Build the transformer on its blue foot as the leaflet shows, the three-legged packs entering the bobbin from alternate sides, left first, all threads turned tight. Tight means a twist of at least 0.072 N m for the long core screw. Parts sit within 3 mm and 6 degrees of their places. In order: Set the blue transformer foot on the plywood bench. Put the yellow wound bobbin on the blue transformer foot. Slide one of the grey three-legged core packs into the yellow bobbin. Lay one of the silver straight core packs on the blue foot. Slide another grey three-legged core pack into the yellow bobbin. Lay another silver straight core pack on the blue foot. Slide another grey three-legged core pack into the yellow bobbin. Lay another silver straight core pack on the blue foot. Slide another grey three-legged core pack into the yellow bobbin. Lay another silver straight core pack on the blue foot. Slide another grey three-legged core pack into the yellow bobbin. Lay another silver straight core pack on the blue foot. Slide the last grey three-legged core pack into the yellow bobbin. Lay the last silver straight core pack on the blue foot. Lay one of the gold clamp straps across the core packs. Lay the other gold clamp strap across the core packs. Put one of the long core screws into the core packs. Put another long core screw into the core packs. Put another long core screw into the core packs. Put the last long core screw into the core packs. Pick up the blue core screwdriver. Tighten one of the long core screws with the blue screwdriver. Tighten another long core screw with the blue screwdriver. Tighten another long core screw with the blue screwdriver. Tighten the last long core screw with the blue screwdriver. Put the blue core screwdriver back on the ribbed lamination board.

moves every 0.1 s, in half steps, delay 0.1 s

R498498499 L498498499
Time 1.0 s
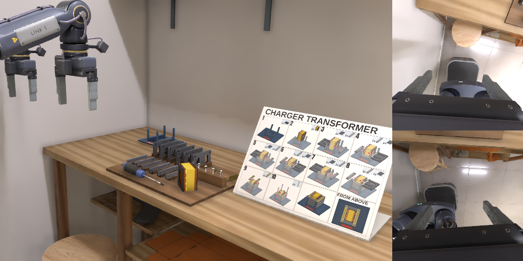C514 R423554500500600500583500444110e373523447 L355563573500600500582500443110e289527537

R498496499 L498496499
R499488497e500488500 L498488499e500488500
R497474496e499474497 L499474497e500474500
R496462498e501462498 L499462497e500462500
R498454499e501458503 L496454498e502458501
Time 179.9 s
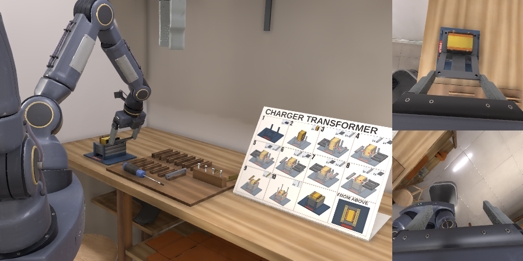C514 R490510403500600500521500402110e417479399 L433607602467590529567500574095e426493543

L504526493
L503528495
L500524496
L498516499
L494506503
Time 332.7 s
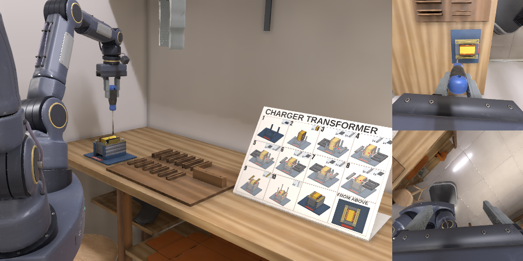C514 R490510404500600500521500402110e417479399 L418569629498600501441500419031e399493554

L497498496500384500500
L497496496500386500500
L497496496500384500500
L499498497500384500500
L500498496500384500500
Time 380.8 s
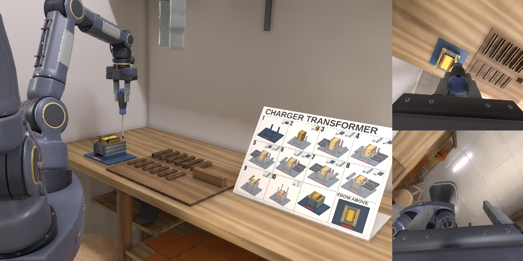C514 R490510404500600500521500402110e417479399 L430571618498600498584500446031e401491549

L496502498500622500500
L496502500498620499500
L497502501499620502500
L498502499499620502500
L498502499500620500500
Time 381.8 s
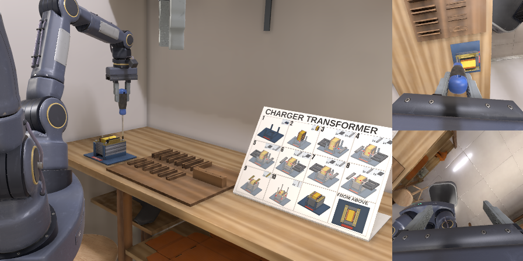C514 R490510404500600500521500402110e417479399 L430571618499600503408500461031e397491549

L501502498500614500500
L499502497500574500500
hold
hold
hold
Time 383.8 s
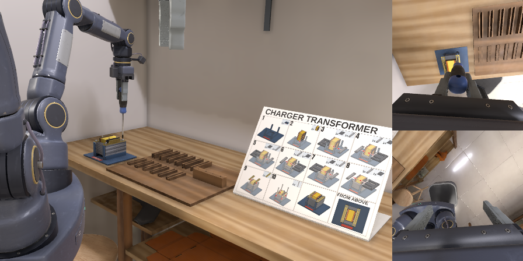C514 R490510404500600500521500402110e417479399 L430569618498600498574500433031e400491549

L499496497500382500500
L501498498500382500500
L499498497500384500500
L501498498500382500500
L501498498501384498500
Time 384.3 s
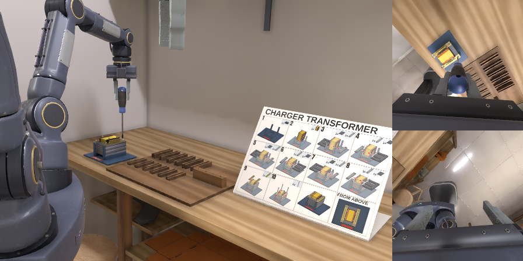C514 R490510404500600500521500402110e417479399 L431569617500600497594501533031e402490549

L500498500501384498500
L498496499500382500500
L498496499500386500500
L498500499500392500500
L498506499500432500500
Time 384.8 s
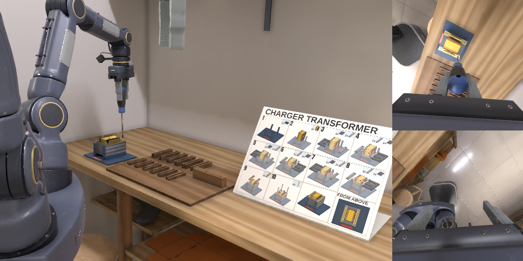C514 R490510404500600500521500402110e417479399 L431569618503600499520500598031e403490547

L498512499500480500500
L499508497500544500500
L498504495500592500500
L498502495500614500500
L497502496500622500500
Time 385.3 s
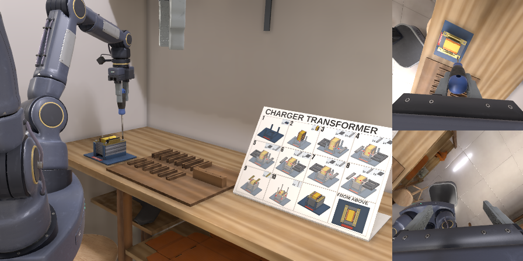C514 R490510404500600500521500402110e417479399 L431571618502600499558500582031e403490548

L497502496500622500500
L495502497498620499500
L496502498500622500500
L496502498500620500500
L496502498500622500500
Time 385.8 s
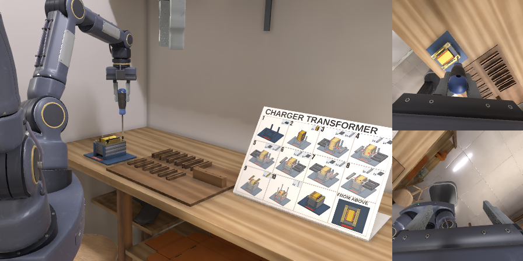C514 R490510404500600500521500402110e417479399 L430571617500600498599500486031e402491549

L496502498500620500500
L496502498500620500500
L498502499500622500500
L498502499500620500500
L498502499500622500500
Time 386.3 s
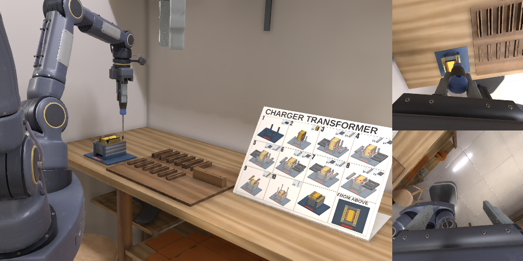C514 R490510404500600500521500402110e417479399 L430571618497600500534500406031e400491550

L498502499500622500500
L498502499500622500500
L500502500500622500500
L500502500499620502500
L500502500500622500500
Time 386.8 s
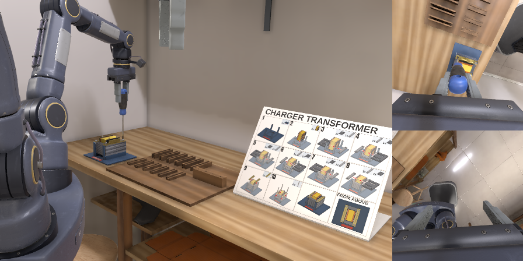C514 R490510404500600500521500402110e417479399 L430571618498600503433500426031e398490549

L498502499498622499500
L501502498500620500500
L501502498500614500500e488504505
L499502497500572500500
L498502499498528499500
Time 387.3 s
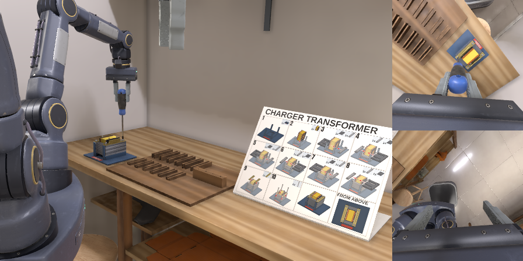C514 R490510404500600500521500402110e417479399 L430571618500600503401500512031e396491549

hold
hold
L499494497500490500500
L497488496500472500500
L497486496500436500500
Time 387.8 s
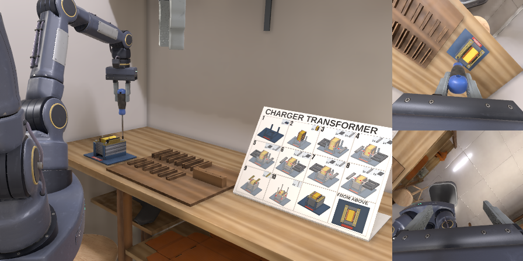C514 R490510404500600500521500402110e417480399 L430570618500600503400500505031e396491549

L496492498500404500500
L496496498500388500500
L496498498500382500500
L497498496500384500500
L497498496500386500500
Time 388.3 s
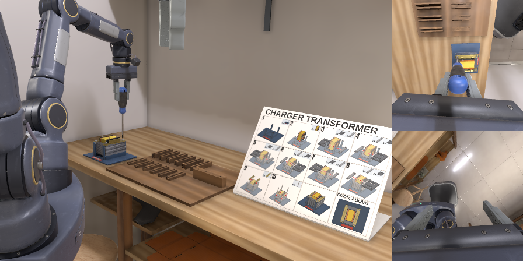C514 R490510404500600500521500402110e417479399 L430569618498600502440500420031e398491549

L497498496500386500500
L497498496500382500500
L498498495500384500500
L498498495500382500500
L500496496500382500500
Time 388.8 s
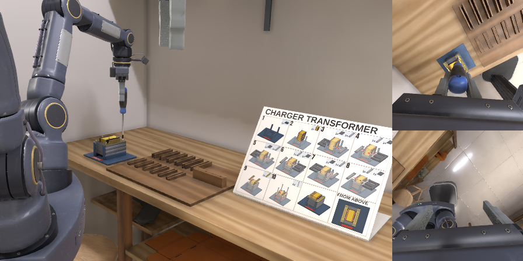C514 R490510404500600500521500402110e417479399 L430569618497600499540500408031e400491549

L499496497500382500500
L499498497500384500500
L499498497500384500500
L501498498500384500500
L501498498500384500500
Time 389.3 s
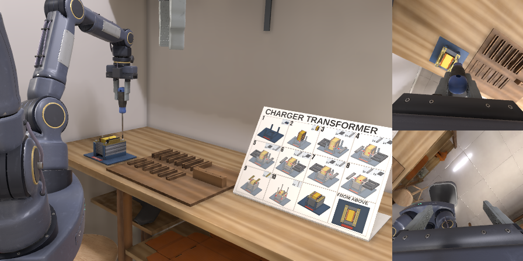C514 R490510404500600500521500402110e417479399 L430569618499600497600500490031e402491549

L501498498501382498500
L499498497501384498500
L499496497500384500500
L500496500500384500500
L500498500500384500500e497496496
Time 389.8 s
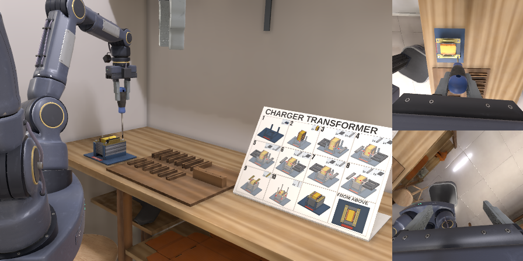C514 R490510404500600500521500402110e417479399 L431569618502600498557500582031e403490548

L498500499500390500500
L496506498500430500500
L499512497500482500500
L499508497500544500500
L497504496500592500500
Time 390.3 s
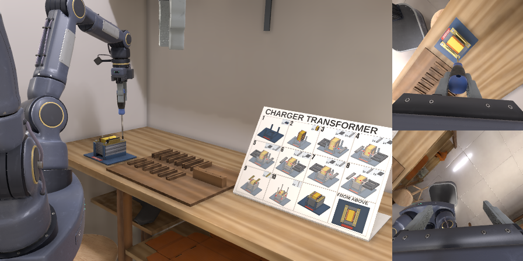C514 R490510404500600500521500402110e417479399 L431571618503600500521500598031e403490548

L497502496500614500500
L497502496500620500500
L497502496500622500500
L496502498500622500500
L496502498499620502500
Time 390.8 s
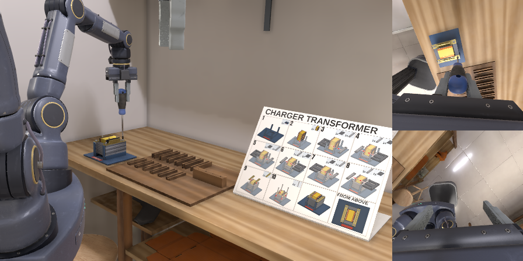C514 R490510404500600500521500402110e417479399 L430571617501600498596500529031e402490549

L496502498499622502500
L496502498500622500500
L496502498500622500500
L496502498500622500500
L496502500500620500500
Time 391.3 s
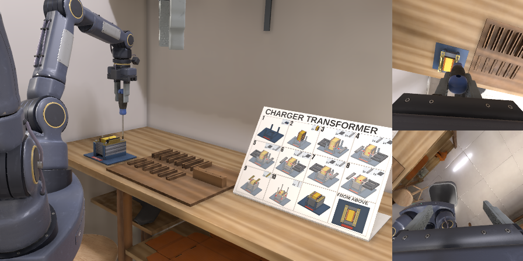C514 R490510404500600500521500402110e417479399 L430571618498600499570501429031e400491550

L497502501498620499500
L497502501500620500500
L498502499500620500500
L498502499500622500500
L500502500500622500500
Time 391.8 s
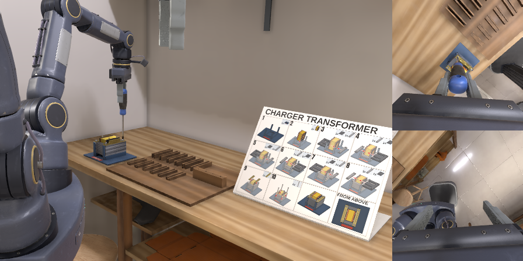C514 R490510404500600500521500402110e417479399 L430571618497600501470501405031e399491550

L500502500500622500500
L500502500500620500500
L501502498500620500500
L501502498500620500500
L501502498500612500500
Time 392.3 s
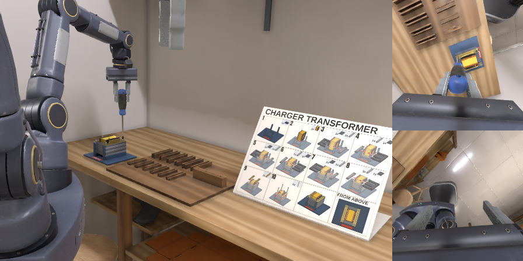C514 R490510404500600500521500402110e417479399 L430571618499600503402500482031e397490549

L499502497498574499500
L499502497500528500500
hold
hold
L498494499498490499500
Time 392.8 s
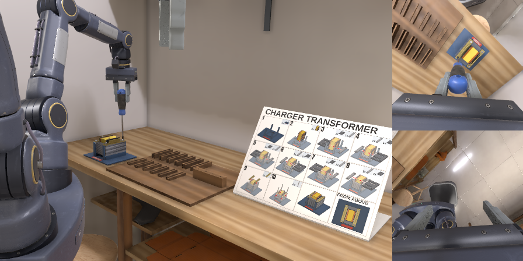C514 R490510404500600500521500402110e417479399 L430571618500600504401500514031e396490549

L498488499498474499500
L496488498498438499500
L496492498500404500500
L497496496500388500500e501502503
L497498496500386500500
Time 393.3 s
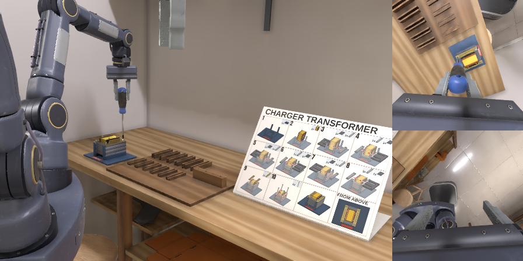C514 R490510404500600500521500402110e417479399 L430569618499600503412500452031e397490549

L495498497500386500500
L497498496500384500500
L497498496500384500500
L497498496500384500500
L497498496500382500500
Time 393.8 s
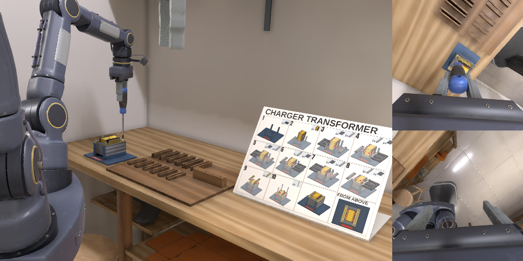C514 R490510404500600500521500402110e417479399 L430570618497600500499500400031e398491549

L500498496500384500500
L500496496498384499500
L500496496500384500500
L499498497500382500500
L499498497500386500500
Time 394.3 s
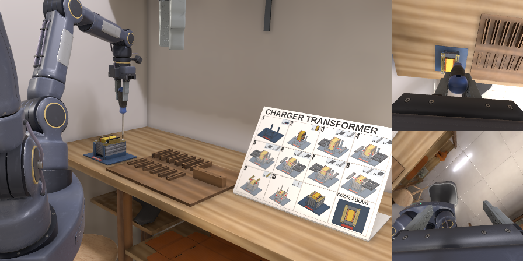C514 R490510404500600500521500402110e417479399 L430570617498600497587500451031e401491550

L501498498500384500500
L501498498500384500500
L501498498501384498500
L499498497501386498500
L499496497500384500500
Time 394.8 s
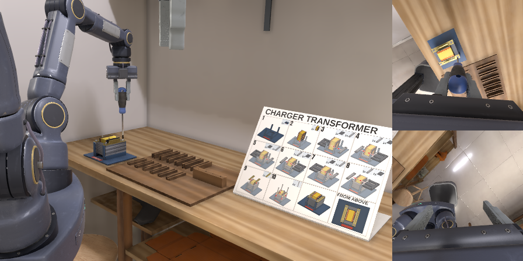C514 R490510404500600500521500402110e417479399 L431570618502600498585500552031e402490549

L500496500500384500500
L500498500500386500500
L498500499500392500500
L498506499500432500500
L498510499500480500500
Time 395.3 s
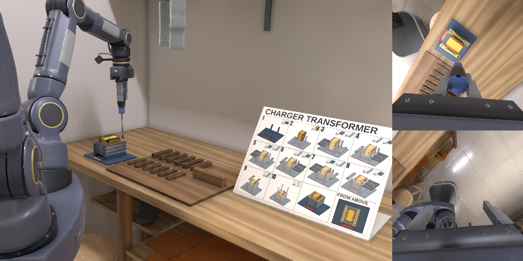C514 R490510404500600500521500402110e417479399 L431570618503600499510500600031e403490547

L497508496500544500500
L498504495500592500500
L497502496500614500500e490504510
L497502496500620500500
L495502497500618500500
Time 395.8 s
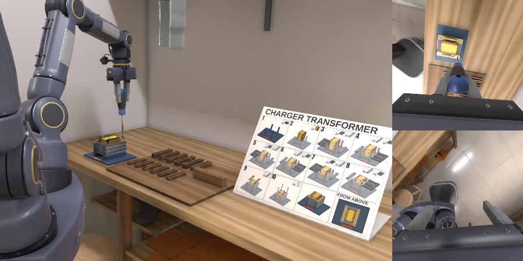C514 R490510404500600500521500402110e417479399 L431571618502600498574500567031e402490549

L496502498500622500500
L496502498499620502500
L496502498500620500500
L496502498500622500500
L496502498500618500500
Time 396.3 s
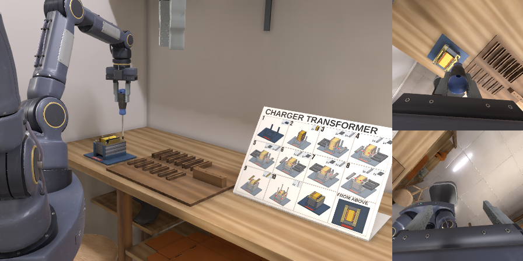C514 R490510404500600500521500402110e417479399 L430571617499600498594500465031e401491550

L496502498500620500500
L496502498500622500500
L498502499500620500500
L497502501500622500500
L499502502500622500500
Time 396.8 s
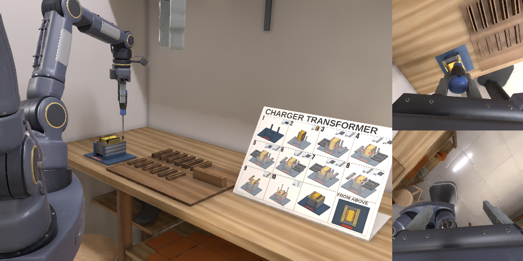C514 R490510404500600500521500402110e417479399 L430571618497600500512501401031e399491550

L500502500500620500500
L500502500500622500500
L500502500500620500500
L500502500500622500500
L501502498500622500500
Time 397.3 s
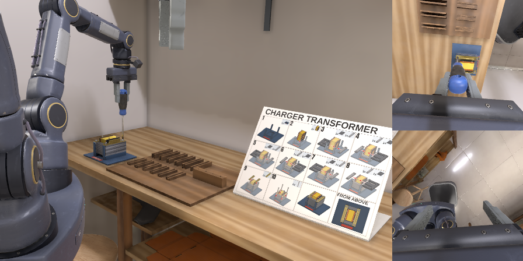C514 R490510404500600500521500402110e417479399 L430571618498600503418500442031e397491550

L501502498500622500500
L501502498498610499500
L499502497498574499500
L499502497
L499502497500506500500
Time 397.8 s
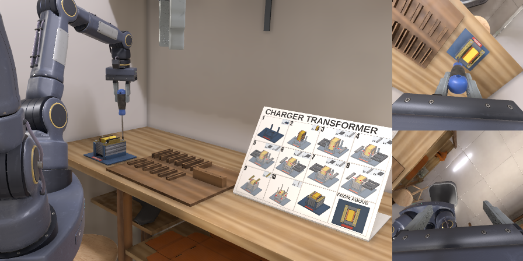C514 R490510404500600500521500402110e417479399 L430571618501600503401500514031e396490550

hold
L499500497500500500500
L499494497498490499500
L496488498498472499500
L497486496498438499500
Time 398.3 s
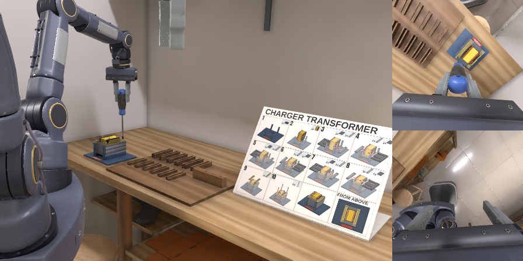C514 R490510404500600500521500402110e417479399 L430570618500600503400500505031e396490549

L496492498500404500500
L496496498500388500500
L496498498500386500500
L497498496500384500500e503504504
L497498496499384502500
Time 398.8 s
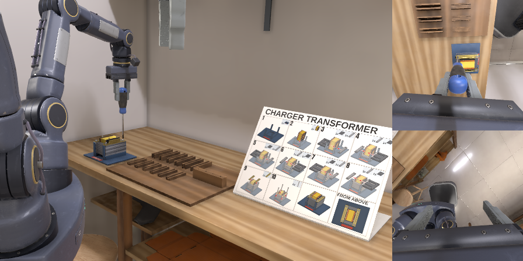C514 R490510404500600500521500402110e417479399 L430570618498600502440500420031e397491549

L496498495499384502500
L498498495500384500500
L498498495500382500500
L499498497500384500500
L499498497500384500500
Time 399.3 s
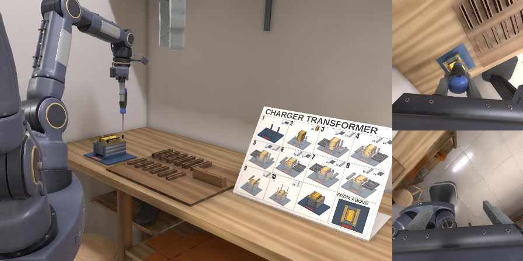C514 R490510404500600500521500402110e417479399 L430570618497600498540500409031e399491550

L499498497500384500500
L500496496500382500500
L502496496500386500500
L499498497500386500500
L499498497500384500500
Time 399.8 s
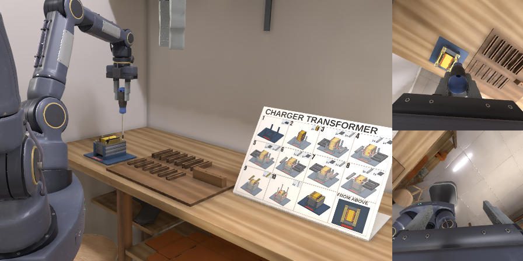C514 R490510404500600500521500402110e417479399 L430570617500600497600500490031e401491550

L499498497500382500500
L501498498500386500500
L500498500502384501500
L500498500502382501500
L500496500501384498500
